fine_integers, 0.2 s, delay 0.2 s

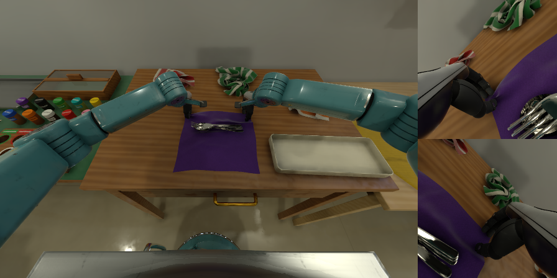R 605 -152 835, -2 0 -100, 100 1 -2, 25, tips 15 26 124, 21 67 125, 4 66 125. L 608 85 834, -3 0 -100, -100 -1 3, 12, tips 16 -37 122, 21 -62 124, 4 -65 124. Base. Head 0 55. Camera 164 0 1291, 57 0 -82, 0 -100 0
60493,-15159,83535,-22013,-22188,232,2543,1541,2627,12407,2100,6702,12531,397,6637,12523,60826,8542,83375,22132,-21996,-249,1180,1594,-3664,12182,2104,-6206,12372,402,-6483,12384,0,0,0,10,9588

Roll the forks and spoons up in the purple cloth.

59826,-15256,83222,-21981,-22156,349,816,1569,3924,12104,2101,5667,12321,398,5892,12410,60346,8569,83183,22119,-21975,-322,0,1705,-5200,11689,2040,-5008,12066,402,-5614,12208,-1,3,0,15,9590
